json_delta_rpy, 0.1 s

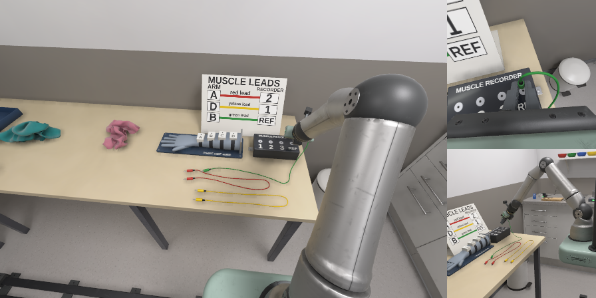R 683 -100 112, 66 -11 -75, -17 -99 -1, 11. Base. Head 6 47. Camera 12 158 717, 68 7 -73, 10 -99 0

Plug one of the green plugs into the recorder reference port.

{"arm": {"position": {"x": -0.3, "y": -0.2, "z": -5.1}, "rotation": {"roll": -0.3, "pitch": 0.0, "yaw": 0.2}, "grip": 0.05}}
